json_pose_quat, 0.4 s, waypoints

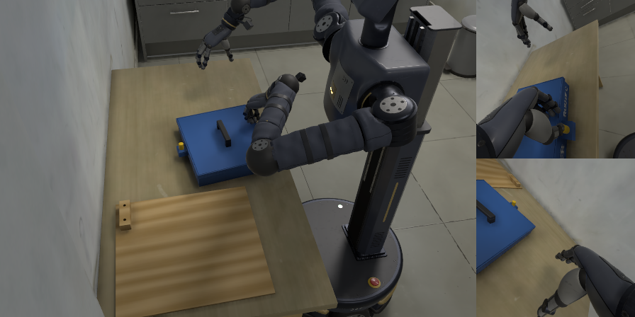R 423 -422 164, 0 0 -100, 97 25 0, 96, tips 15 -12 123, 21 102 125, 4 107 125, -13 107 121, -28 104 102. L 307 -163 80, -1 0 -100, -62 79 0, 20, tips 14 -29 124, 21 -64 125, 4 -65 125, -12 -66 122, -27 -67 109. Base. Camera 595 1012 1040, -13 -72 -69, -98 17 0
{"right": {"position": [0.423, -0.422, 0.164], "rotation": [0.002, 0.610, 0.792, 0.000], "gripper": 0.096, "thumb": [0.015, -0.012, 0.123], "index": [0.021, 0.102, 0.125], "middle": [0.004, 0.107, 0.125], "ring": [-0.013, 0.107, 0.121], "little": [-0.028, 0.104, 0.102]}, "left": {"position": [0.307, -0.163, 0.080], "rotation": [0.003, 0.328, -0.945, 0.000], "gripper": 0.020, "thumb": [0.014, -0.029, 0.124], "index": [0.021, -0.064, 0.125], "middle": [0.004, -0.065, 0.125], "ring": [-0.012, -0.066, 0.122], "little": [-0.027, -0.067, 0.109]}, "base": [0.000, 0.000, 0.000]}

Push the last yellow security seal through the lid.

{"right": {"position": [0.424, -0.423, 0.163], "rotation": [0.000, 0.610, 0.792, -0.001], "index": [0.021, 0.106, 0.124], "little": [-0.028, 0.104, 0.103]}, "left": {"position": [0.309, -0.163, 0.076], "rotation": [0.002, 0.329, -0.944, -0.002], "gripper": 0.021, "thumb": [0.015, -0.028, 0.125]}}
